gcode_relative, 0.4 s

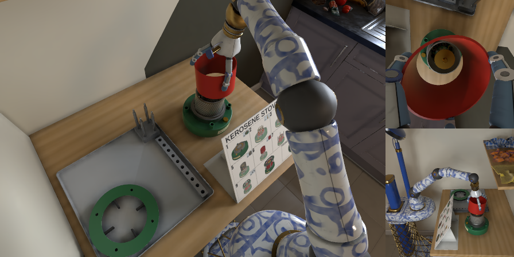R 643 -174 1132, 15 9 -98, 93 -34 11, 142, tips 0 -82 145, 72 40 146, -64 37 148. Base. Camera 264 264 1636, 39 -37 -84, -62 -78 5

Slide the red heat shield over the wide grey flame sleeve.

G91 G1 X-0.6 Y1.4 Z-44.1 A3.1 B-4.0 C-0.1 S128.0
M100 (thumb) 1.0 -0.7 -0.1
